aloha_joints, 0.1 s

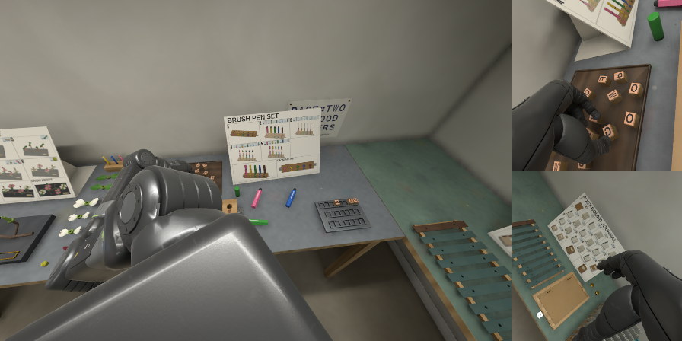R joints -7 119 22 99 109 -62 21, 441 -411 481, 0 0 -100, 100 0 0, 96, tips 15 -12 123, 21 106 124, 4 106 125, -13 107 122, -28 104 102. L joints -47 19 70 98 76 -67 -48, 49 621 58, 0 0 -100, -97 -24 0, 15, tips 15 -25 124, 15 -68 125, 6 -43 74, -10 -40 66, -21 -39 60. Torso joints 381. Base. Head 57 48. Camera 31 65 671, 37 55 -75, 83 -55 0
[-0.819, 0.338, 1.226, 1.705, 1.335, -1.163, -0.839, 0.16, 0.015, -0.025, 0.124, 0.015, -0.068, 0.125, 0.006, -0.043, 0.074, -0.010, -0.040, 0.066, -0.021, -0.039, 0.060, -0.129, 2.084, 0.387, 1.722, 1.896, -1.089, 0.364, 1.00, 0.015, -0.012, 0.123, 0.021, 0.106, 0.124, 0.004, 0.106, 0.125, -0.013, 0.107, 0.122, -0.028, 0.104, 0.102, 0.381, 0.000, 0.000, 0.000, 0.987, 0.845]

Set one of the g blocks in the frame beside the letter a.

[-0.799, 0.343, 1.205, 1.656, 1.336, -1.146, -0.885, 0.16, 0.015, -0.025, 0.124, 0.015, -0.068, 0.125, 0.006, -0.043, 0.074, -0.010, -0.040, 0.066, -0.021, -0.039, 0.060, -0.130, 2.085, 0.387, 1.722, 1.896, -1.089, 0.364, 1.00, 0.015, -0.012, 0.123, 0.021, 0.106, 0.124, 0.004, 0.106, 0.125, -0.013, 0.107, 0.122, -0.028, 0.104, 0.102, 0.381, 0.000, 0.000, 0.000, 0.986, 0.845]
